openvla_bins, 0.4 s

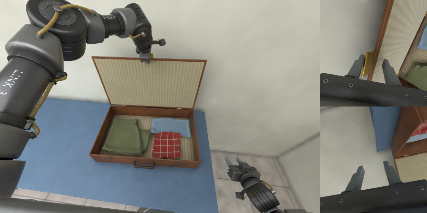R 369 273 658, 6 -23 97, -100 -6 5, 48. L -66 -273 725, 5 5 100, -6 100 -4, 45. Base. Head 5 48. Camera 879, 0 -67 -74

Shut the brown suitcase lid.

128 128 128 128 128 128 111 127 133 122 128 129 128 97 128 128 128 128 128
